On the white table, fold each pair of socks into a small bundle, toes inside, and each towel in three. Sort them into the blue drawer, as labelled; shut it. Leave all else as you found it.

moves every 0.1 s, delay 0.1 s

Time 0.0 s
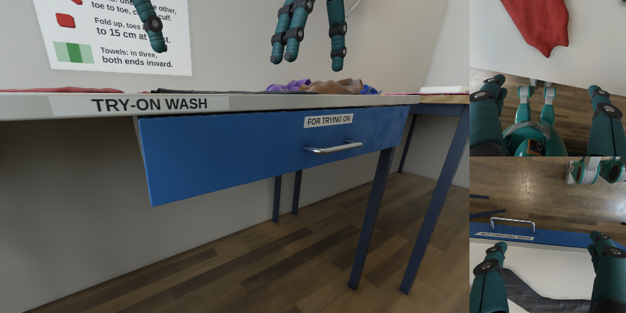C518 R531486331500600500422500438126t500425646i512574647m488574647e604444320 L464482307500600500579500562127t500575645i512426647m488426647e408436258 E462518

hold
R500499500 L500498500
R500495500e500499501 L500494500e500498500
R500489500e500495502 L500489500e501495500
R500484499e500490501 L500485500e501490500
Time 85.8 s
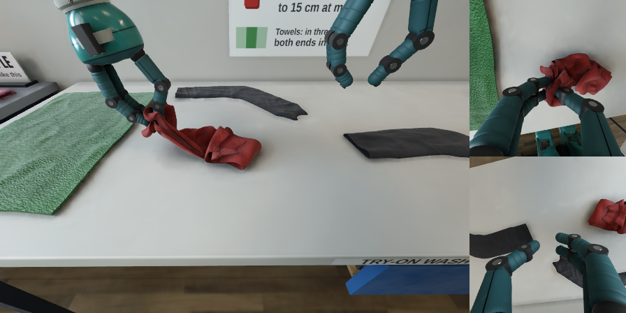C540 R548520320500600500401500514024t500479645i512520646m488520646e607459277 L468536324521598500598479501002t500515645i512496647m488496646e398470276 E500540

R510500502500502500500 L520485500500501509500
R510500502500502500500 L523487500500501508500
R510500501500502500500 L524489499500501508500t500476488
R510500501500503500500 L524494499500501509500
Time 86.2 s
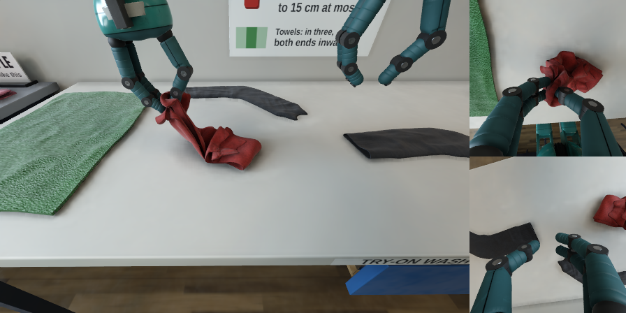C540 R552520321500600499402500517024t500479645i512520646m488520646e610459275 L477530323508600500600492499001t500514645i512496647m488496647e410466283 E500540

R510500502 L526497499500501510500
R510500502500502500500 L527500499500501510500
R511500502500502500500 L528502498501501509500
R511500502500503500500 L527504498501502509500
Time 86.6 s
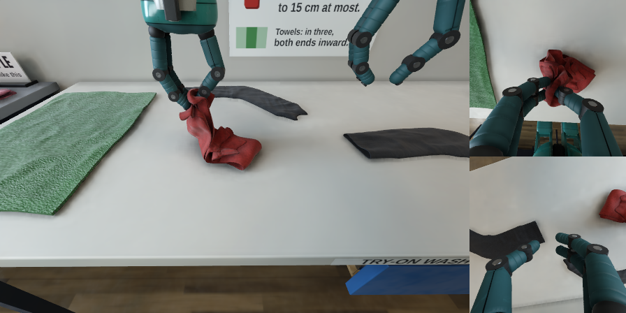C540 R557520322500600500402500521024t500479645i512520646m488520646e612459274 L490530323492600500600508497001t500514645i512496647m488496647e426464288 E500540

R511500502500503500500 L526504497500502509500
R510500502500502500500 L524505497500501509500
R510500502500502500500e504496496 L522507497501501508500
R510500502500503500500 L520509497501502508500
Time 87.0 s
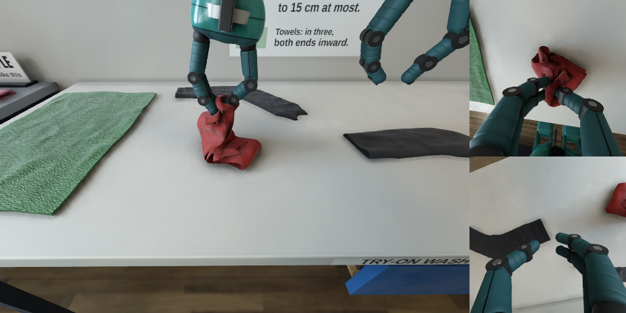C540 R561520323500600499403500524024t500479645i512520646m488520646e614459272 L499533321480598501598520495001t500514645i512496647m488496647e442464290 E500540

R510500502 L518511497501502508500
R510500502500502500500 L517513498501502507500
R510500502500502500500 L515513498501501506500
R510500502500502500500 L513512498500501506500
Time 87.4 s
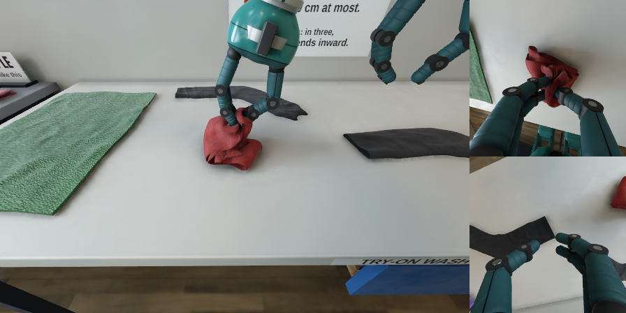C540 R565520324500600500404500528024t500479645i512520646m488520646e616458270 L506538320470595502595530493000t500513645i512496647m488496647e456467289 E500540

R511500502500502500500 L511511498500501506500
R512500502500503500500 L509509498501501505500
R513500502500503499500 L507509498501501504500
R513500502500503499500 L507510498500501503500
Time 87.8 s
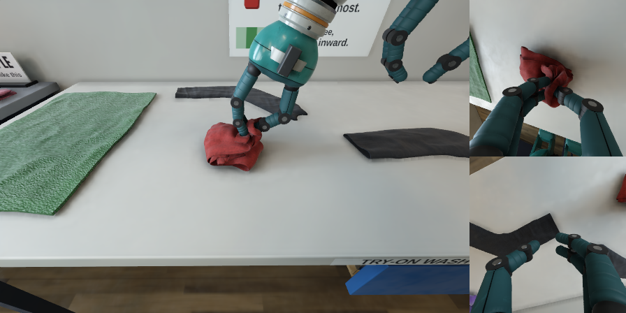C540 R570520325500600499405500531024t500479645i512520646m488520646e618458268 L510542320462593503592538492000t500513645i512496647m488495647e465470287 E500540

R513500502500503500500 L506509498500501503500
R508500502 L503506499
L501502500
hold
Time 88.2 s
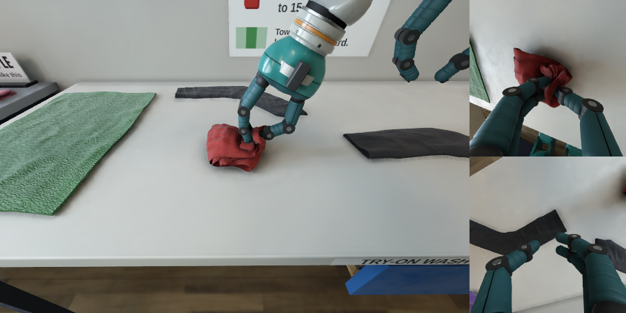C540 R574520325500600499406500534024t500479645i512520646m488520646e619458267 L511545319460591504591540491000t500513645i512496647m488495647e469472286 E500540

hold
hold
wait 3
L500502500
L501503500
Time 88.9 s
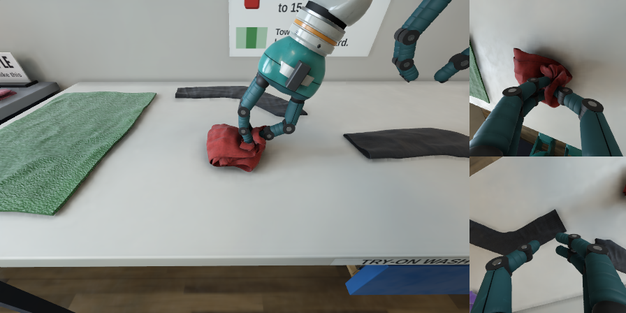C540 R574520325500600499406500534024t500479645i512520646m488520646e619458267 L511545319460592504591540491000t500513645i512496647m488495647e469472285 E500540

L502504500
L501504500
L500503500
hold
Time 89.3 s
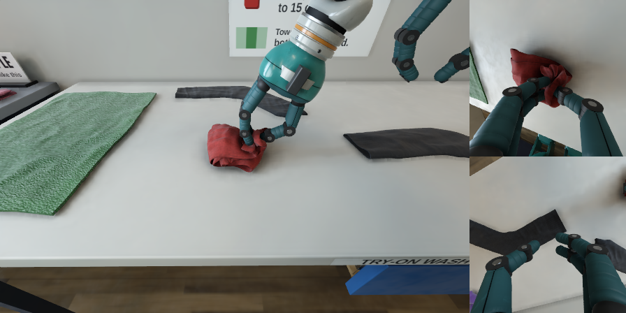C540 R574520325500600499406500534024t500479645i512520646m488520646e619458267 L512546319460592504591540491000t500513645i512496647m488495647e470473285 E500540

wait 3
L501500500t500481490i500516491m500515491
L502500500t500494496i500501496m500501496
L503500500t500507500i500486499m500486499
Lt500511501i500482500m500483500
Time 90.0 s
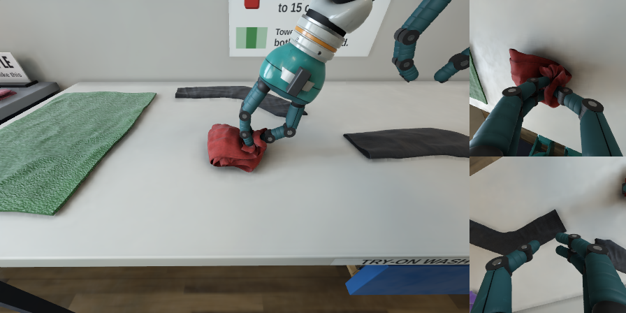C540 R574520325500600499406500534024t500479645i512520646m488520646e619458267 L512546319460592504591540491003t500513644i512494646m488493646e471473285 E500540

L502500500t500513502i500482500m500482500
L502500500i500489501m500490501
L502500500t500503500i500496500m500496500
L502500500
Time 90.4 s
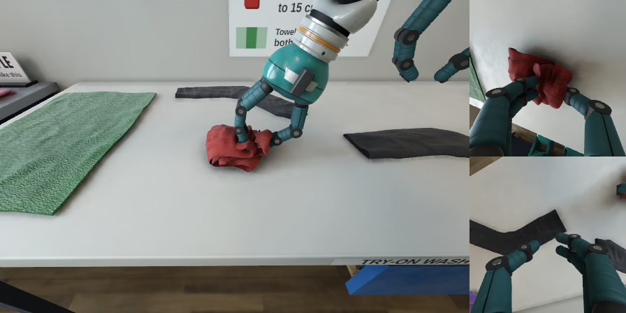C540 R574520325500600499406500534024t500479645i512520646m488520646e619458267 L513546319460592504591540491032t500525645i512476646m488476646e472473284 E500540

L502500500t500499500i500501500m500501500
L502500500
hold
hold
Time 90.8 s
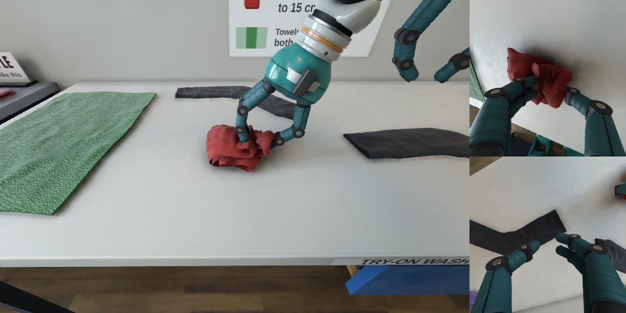C540 R574520325500600499406500534024t500479645i512520646m488520646e619458267 L514546319460592504591540491031t500524645i512477647m488477646e473474284 E500540

hold
hold
L502494501500500499500
L505488501500500497500
L505484500500500496500
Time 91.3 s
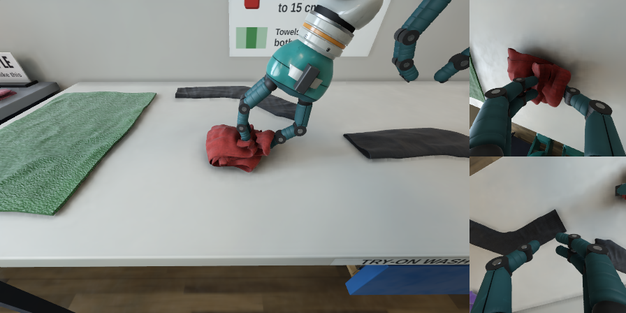C540 R574520325500600499406500534024t500479645i512520646m488520646e619458267 L515544320462592504592538491031t500524645i512477647m488477646e472472284 E500540

L503483500499500495500
L499480501499499491500
L496478502499497488500
L492478504499496486500
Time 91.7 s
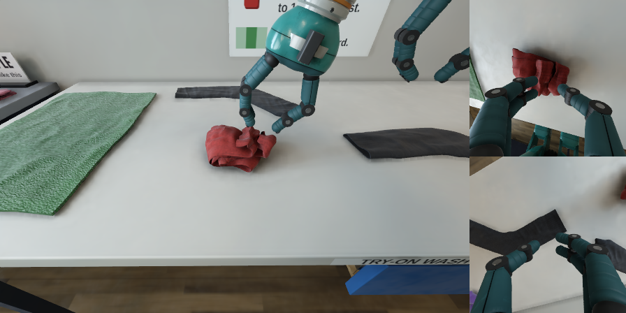C540 R574520325500600499406500534024t500479645i512520646m488520646e619458267 L515535320473596502596527492031t500524645i512477647m488477646e463467288 E500540

L490479506499496486500
L487481507499496487500
L486483506499496489500
L486486506500497491500
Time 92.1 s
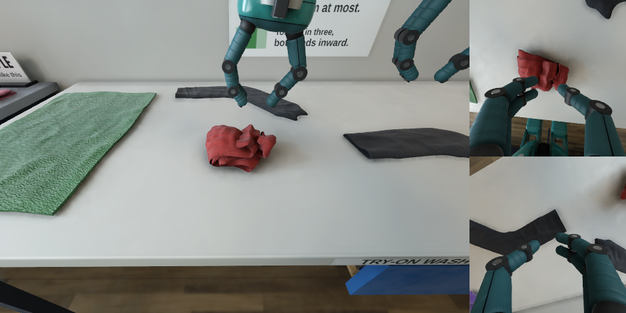C540 R574520325500600499406500534024t500479645i512520646m488520646e619458267 L511527322493600500600507498031t500524645i512477647m488477646e447463290 E500540

L488489505500498492500
L493494503
L498498501499499499500
hold
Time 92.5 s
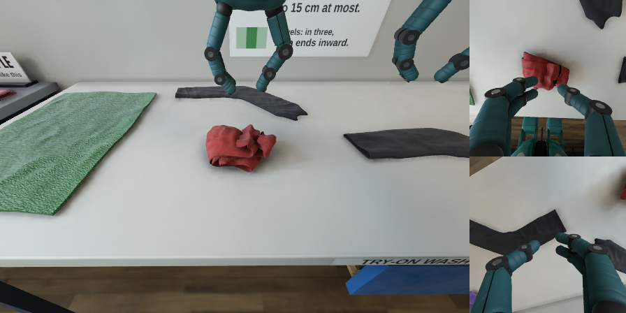C540 R574520325500600499406500534024t500479645i512520646m488520646e619458267 L508524324500600500600500500031t500524645i512477647m488477646e440463290 E500540

L500501500500500500500
hold
hold
L500500500 B501499500
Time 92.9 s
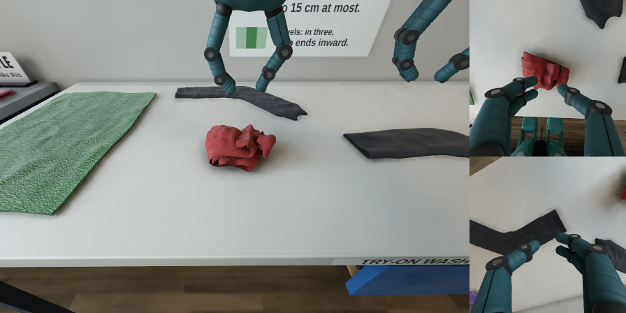C540 R574520325500600499406500534024t500479645i512520646m488520646e619458267 L507524324500600500600500501031t500524645i512477647m488477646e440463290 E500540

B508497500
B521492500
B536487500
B547483500
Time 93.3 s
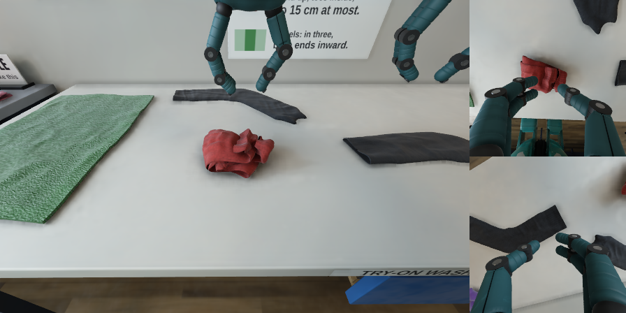C540 R574520325500600500406500534024t500479645i512520646m488520646e620458268 L508524324500600501600500500031t500524645i512477647m488477646e440463291 E500540

R502503504 B553481500
B551482500
B544484500
B533488500
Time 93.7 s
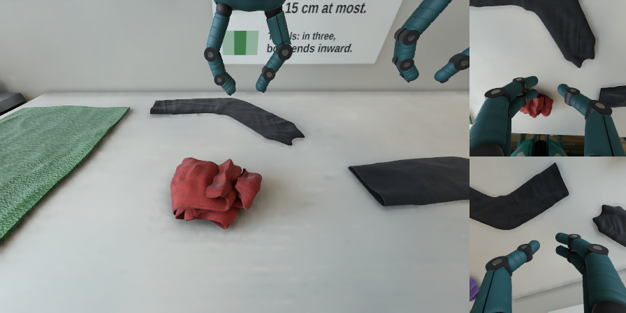C540 R574520325500600499406500534024t500479645i512520646m488520646e619458266 L507524324500600500600500501031t500524645i512477647m488477646e440463289 E500540

B519493500
hold
hold
hold
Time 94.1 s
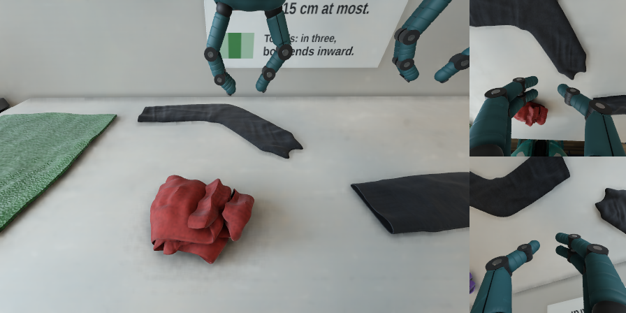C540 R574520325500600499406500534024t500479645i512520646m488520646e619458267 L507524324500600500600500500031t500524645i512477647m488477646e440463290 E500540

hold
hold
hold
hold
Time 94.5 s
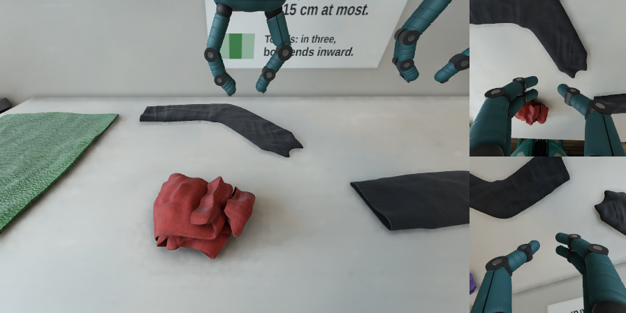C540 R574520325500600499406500534024t500479645i512520646m488520646e619458267 L507524324500600500600500501031t500524645i512477647m488477646e440463290 E500540

hold
hold
hold
R492502501500502500500t500499500i500501500m500501500 L491501506t500499500i500501500
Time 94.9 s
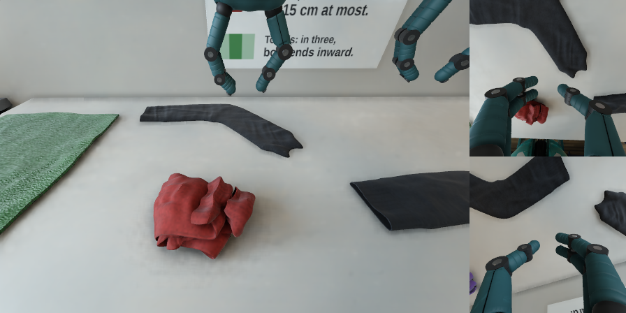C540 R574520325500600499406500534024t500479645i512520646m488520646e619458267 L507524324500600500600500500031t500524645i512477647m488477646e440463290 E500540

R483503501500504500500 L481502511500499500500t500494499i500504499m500504499
R477504501500505500500 L475503514500498500500t500498500i500502500m500501500
R475505501500506500500 L472503516t500494498i500505499m500505499
R473506502500507500500 L470504519500498500500t500502501i500499501m500500501
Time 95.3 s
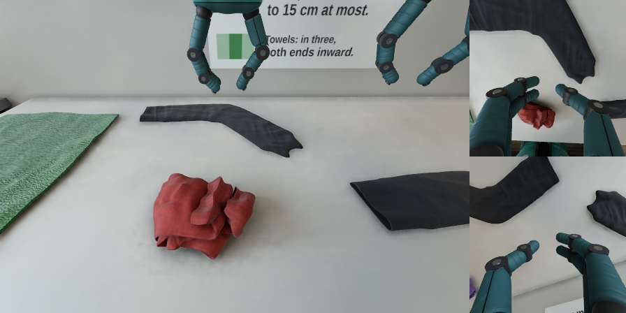C540 R565522326500600499409500540026t500478645i512521646m488521646e615460271 L498525329500600500600500502025t500521645i512480646m488479646e434463290 E500540

R470506502500508500500 L466504521
R466507502500509500500 L462505523500498500500t500503501
R463507502501510500500 L459505524500498500500i500499500
R463508502501510500500 L459505524500498500500
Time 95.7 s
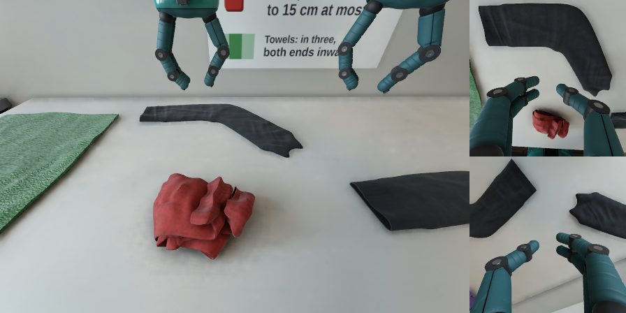C540 R551525327500600500415500552026t500478645i512521646m488521646e606463278 L482527339500600500600500505027t500523645i512479647m488479647e427464288 E500540

R464508502500509500500e474503515 L459504524500497500500
R466507502500508500500 L462504523
R467506502500508500500 L463504522501498501500
R471507502500508500500 L468505519500498501500
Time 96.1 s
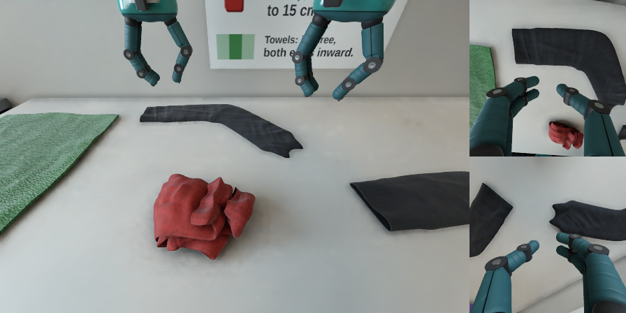C540 R536528327501600500422501563026t500478645i512521646m488521646e595465284 L465529349500600500600500509027t500523645i512479647m488479647e423466287 E500540

R475505502500507500500 L472504517
R478504501501505501500 L476503515500499500500
R481504501501504501500 L479502512
R489503500500503500500 L488501507501499500500
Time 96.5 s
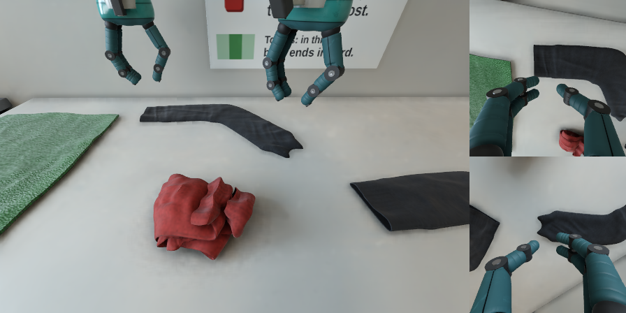C540 R526530328500600500428500570026t500478645i512521646m488521646e587467287 L454531356500600499599500510027t500523645i512479647m488479647e424467287 E500540

R497501500
R500500500 L500500501
hold
hold
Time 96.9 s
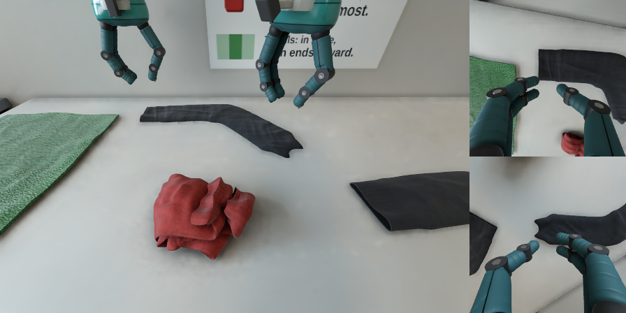C540 R525531328500600500429500571026t500478645i512521646m488521646e586467287 L453531357500600500599500511027t500523645i512478647m488479647e424467287 E500540

hold
R500506501 L500505501
R500512502500501500500 L501512502
R500518503500502500500 L501518503
R500520504500503500500 L501519504
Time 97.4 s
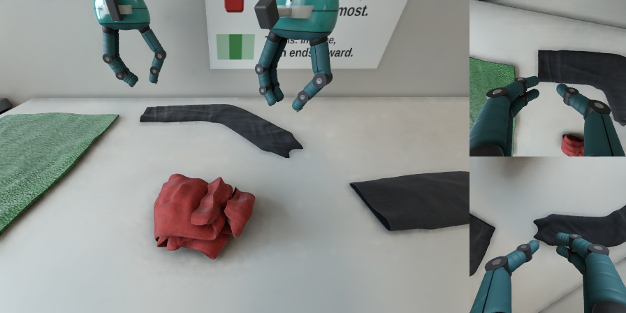C540 R525534329500600500430500571026t500478645i512521646m488521646e585469287 L453534357500600500599500511027t500523645i512478647m488479647e426469288 E500540

R499523503500503501500 L500522503
R499524501501502501500 L500524502500500501500
R500523501e498509500 L500523501
R500521501500501500500 L501521500
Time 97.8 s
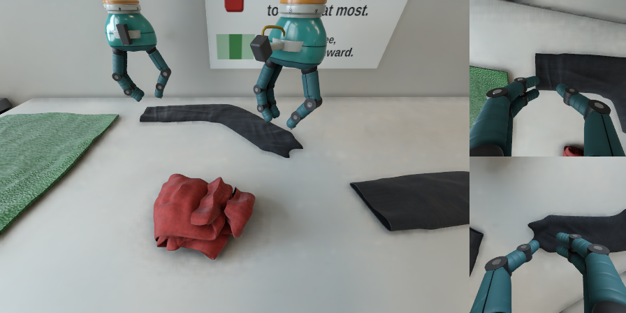C540 R525545330500600500432500574026t500478645i512521646m488521646e584475287 L453545359499600500599501511027t500523645i512478647m488479647e431475288 E500540

R499517500 L500518500
R500514499 L499514500
R500509500 L500509500
hold
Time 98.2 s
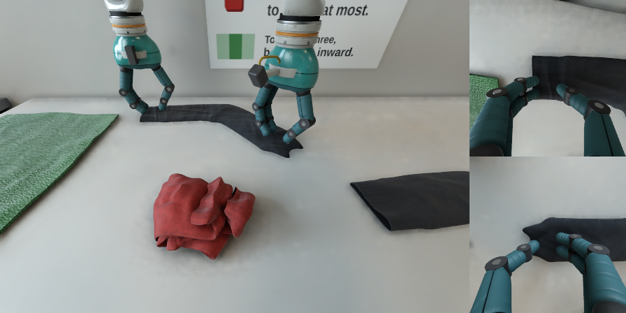C540 R525551330500600500433500574026t500478645i512521646m488521646e583478287 L453551359500600500599500511027t500523645i512478647m488479647e433478288 E500540

R500500500
hold
hold
R500501500 L500501500
R500502500 L500502500
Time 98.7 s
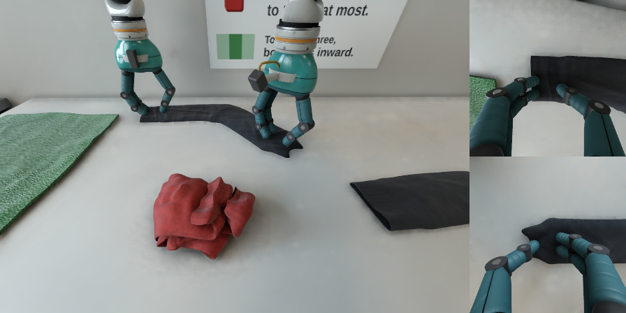C540 R525552330500600500433500574026t500478645i512521646m488521646e583478287 L453551359499600500599500511027t500523645i512478647m488479647e433478288 E500540

R500503500 L500504500
R500504500 L500504500
R500504500 L500503500
R500504500 L500504500
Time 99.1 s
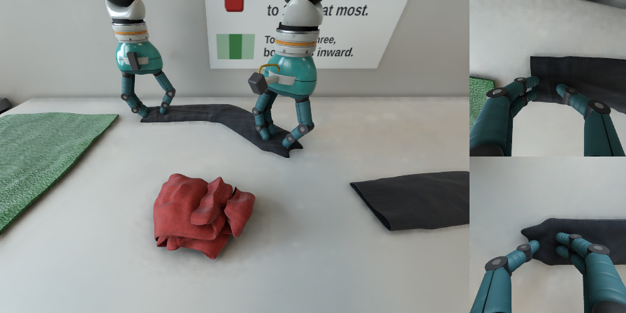C540 R525553330500600500433500574026t500478645i512521646m488521646e583479287 L453552359499600500599501511027t500523645i512479647m488479647e434479288 E500540

R500504500
R500504500 Lm500499500
Ri500501501m500501501 L500504500
Rt500499501
Ri500502501m500502501 L500504500499500500500
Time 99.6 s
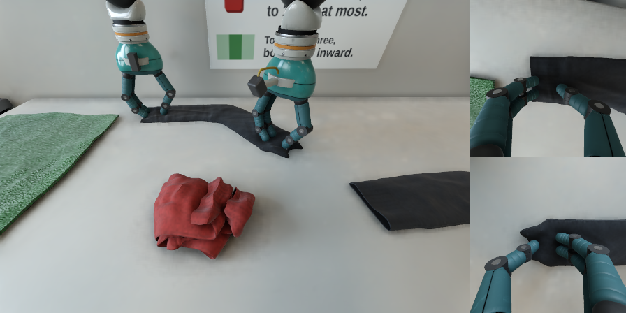C540 R524553330499600501433499574026t500478645i512521646m488521646e583479287 L453552359500600500599500511027t500523645i512479646m488479646e434479288 E500540

Lt500500501
Rm500502501
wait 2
Ri500503501m500503501
hold
Lt500501500
Rt500505500i500496501m500496501 Lt500495500i500504500m500504500
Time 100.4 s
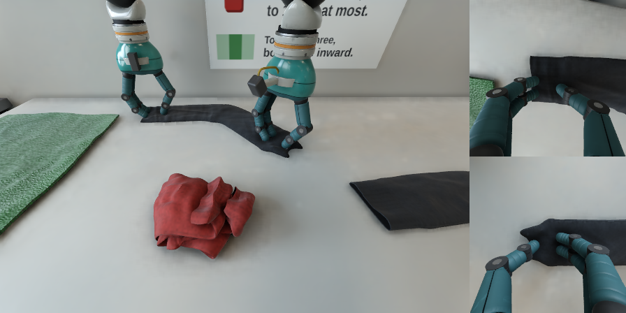C540 R525553330499600500433499574026t500478645i512521646m488521646e583479287 L453552359500600500599500511027t500522646i512479646m488478646e435479288 E500540

R499503501 L501503500
R499503502t500505500i500495500m500496500 L502503500i500504500m500505500
R499503502t500505500i500494500m500495500 L502503500t500495500i500504500m500504500
R499503501t500505500i500495500m500495500 L502503500t500495500i500504500m500504500
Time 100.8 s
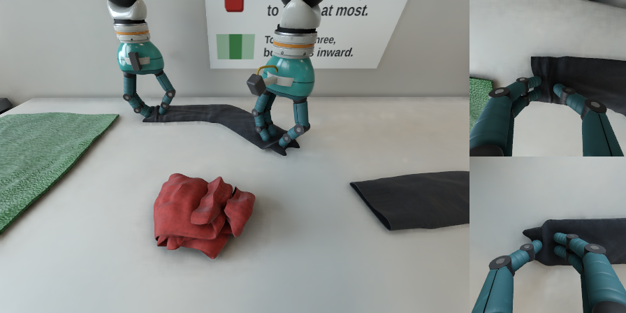C540 R524553331499600500433499574016t500483645i512516646m488517646e582479287 L454552359500600500599500511017t500517645i512483646m488483646e435479288 E500540

R499503501t500505500i500495500 L502503500i500504500m500504500
R499503502t500505500i500495500m500495500 L502503500t500496500i500504500m500504500
R499503502t500505500i500495500m500495500 L502503500t500496500i500504500m500504500
R499503502t500505500i500495500 L503503500t500496500i500504500m500504500
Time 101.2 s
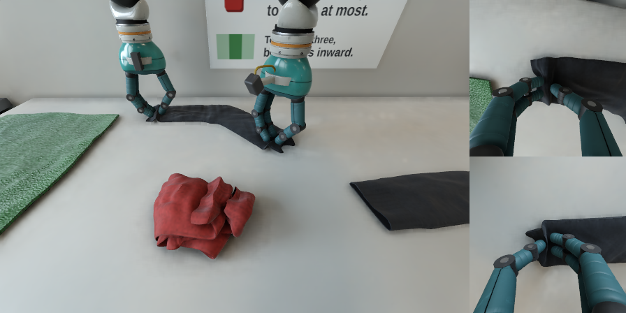C540 R523553332499600500433499574004t500489645i512510646m488511646e581479287 L455552359500600500599500511008t500512645i512487646m488487646e436479288 E500540

R499503502t500505500i500496500m500496500 L503504500t500496500i500504500m500504500
R499503501t500505500i500496500m500496500 Lt500496500i500504500m500504500
Rt500505500i500496500m500496500 Lt500496500i500504500m500504500
R500504500t500505500i500495500m500496500 Lt500496500i500504500m500504500
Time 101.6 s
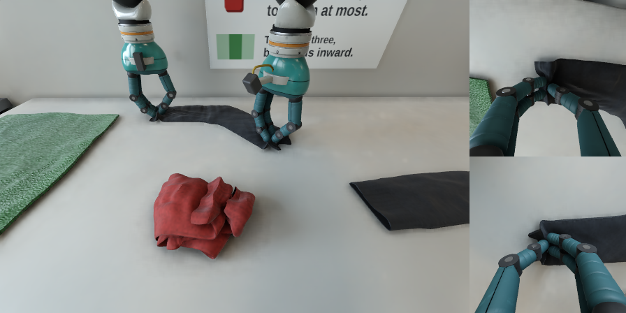C540 R523553332499600500433499574000t500494646i512507647m488507647e580479288 L456552359500600500599500511000t500507646i512491647m488491647e437479288 E500540

Rt500501500i500495500m500495500 Lt500496500i500504500m500504500
Ri500496500m500494500 Lt500501500i500505500m500505500
R500504500i500499499m500494499 L500505500i500506500m500506500
Rt500508497i500494498m500495498 Lt500500499m500506499
Rt500518491i500487494m500489494 Li500506499m500507499
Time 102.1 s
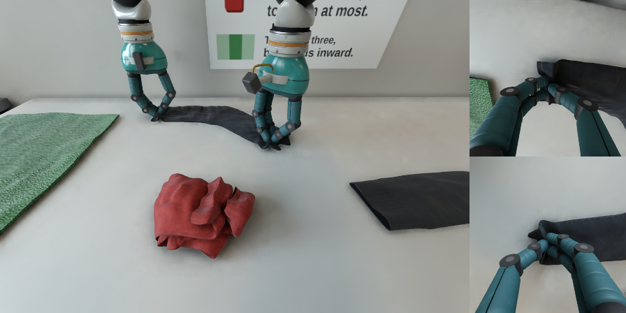C540 R523553332499600500433499574000t500493647i512506647m488504647e580479288 L456552359499600500599501511000t500510646i512494647m488495647e438479289 E500540

Rt500525485i500481490m500483490 Lt500493498i500505498m500505498
Rt500527484i500479489m500482490 Lt500484492i500511494m500511494
Rt500524485 Lt500476487i500518490m500517490
Rt500518489i500487493m500487493 Lt500475485i500519489m500519489
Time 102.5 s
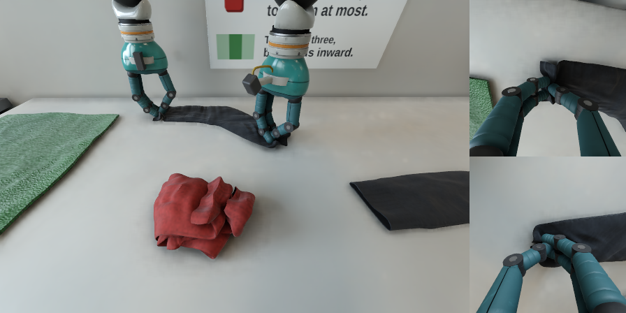C540 R523553332500600500433500574000t500502643i512497644m488499644e580479288 L456552359500600500599500511000t500509645i512496646m488496646e437479289 E500540

Li500519490m500519490
hold
R500501500 L500503499t500476486
R500497500i500488493 L500500499
R500492500 L500495499
R500488499 L500489499
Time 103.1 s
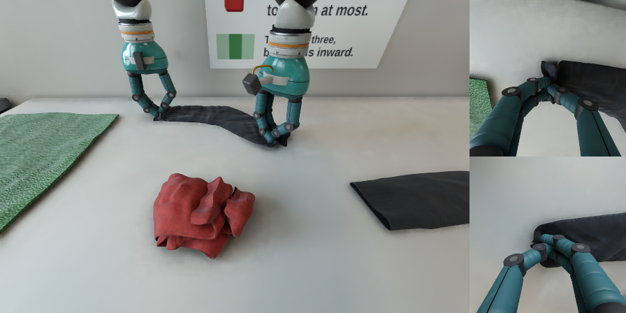C540 R523552332500600500433500574000t500502643i512497644m488499644e581478288 L456552359499600500599501511000t500508645i512496646m488496646e436478288 E500540

R500485499 L499485498
R500485499 L500485498
R500486499 L500486499
R500488499 L500488499
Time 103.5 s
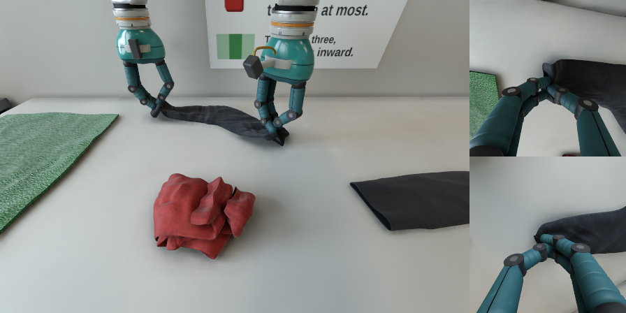C540 R523546332500600500433499574000t500502643i512497644m488499644e582475288 L456545359499600500599501511000t500508645i512496646m488496646e432474289 E500540

R500491499 L500491499
R500496499 L500496499
hold
hold
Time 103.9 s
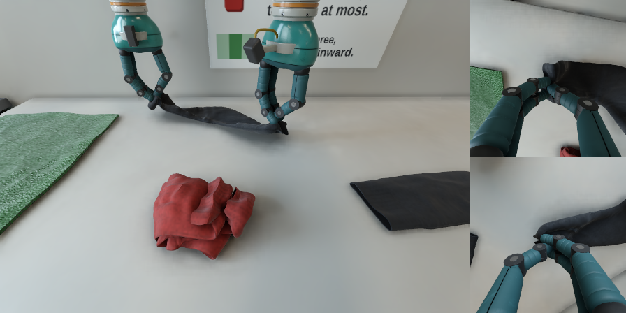C540 R523542331499600500433500574000t500502643i512497644m488499644e582474288 L456542358499600500599501511000t500508645i512496646m488496646e431473289 E500540

hold
hold
hold
hold
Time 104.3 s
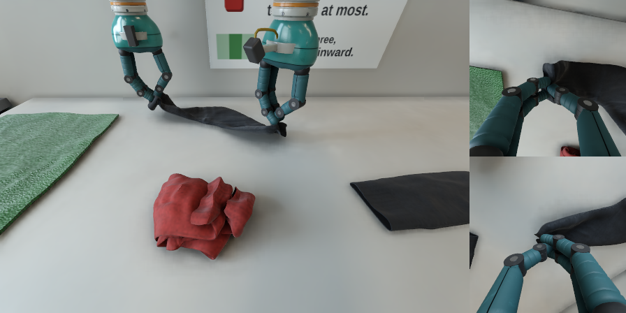C540 R523542331500600500433500574000t500502643i512497644m488499644e582474288 L456542358499600500599501511000t500508645i512496646m488496646e431473288 E500540

R500502500 L501502499
hold
hold
hold
